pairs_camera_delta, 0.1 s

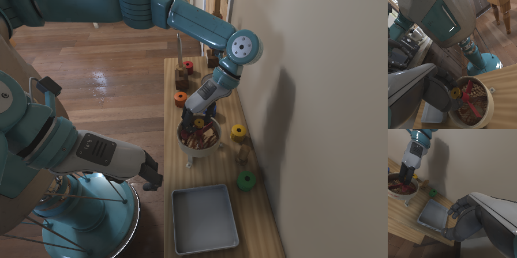R -107 88 359, 1 58 81, 99 8 -7, 36, tips 15 22 124, 24 72 126, 6 72 125. L 15 -20 565, 1 59 81, 84 -45 32, 33, tips 15 -23 124, 24 -71 126, 6 -71 125. Base. Camera 586, -1 -58 -81

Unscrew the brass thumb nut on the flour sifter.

R: position x=+0 y=+1 z=+0 grip=+1 thumb thumb_x=+0 thumb_y=-1 thumb_z=+0 index index_x=-1 index_y=+0 index_z=+0 middle middle_x=+0 middle_y=+0 middle_z=+0 | L: position x=+0 y=+1 z=+0 rotation rx=+0.5 ry=+0.1 rz=-0.7 grip=-6 thumb thumb_x=+0 thumb_y=-4 thumb_z=+0 index index_x=+0 index_y=+6 index_z=-1 middle middle_x=+0 middle_y=+4 middle_z=+0 | base forward=+0 left=+0 turn_left=+0.0
